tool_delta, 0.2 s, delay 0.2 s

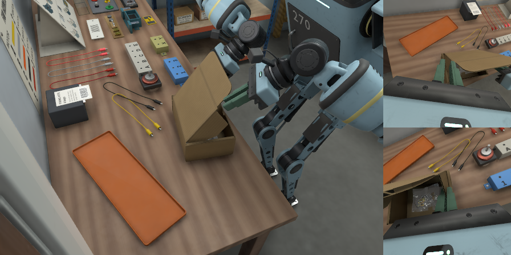R 47 595 769, -69 70 -17, -23 1 97, 2. L 102 483 537, -70 70 10, 14 0 99, 12. Base. Camera 729, 1 73 68, 100 -2 0

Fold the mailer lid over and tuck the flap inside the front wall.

R498501502500498500498 L541567513475501525500 B500500500
